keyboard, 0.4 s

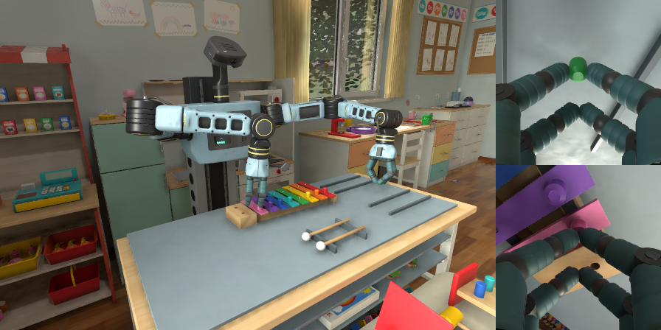R 7 316 727, -12 99 0, 1 0 -100, 0, tips 18 -7 130, 19 9 131, -19 6 130, -19 -6 130. L 464 336 922, -10 99 -10, 72 0 -69, 10, tips 19 13 131, 19 -14 131, -19 -6 128, -19 8 128. Base. Camera 390, -1 27 96, 100 4 0

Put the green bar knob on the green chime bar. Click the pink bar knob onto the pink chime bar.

R> a11 r25 s14 e6 z14 thumb 0 -12 1 index 0 13 1 middle 0 12 2 ring 0 -13 2 L> a39 r21 s15 e12 x10
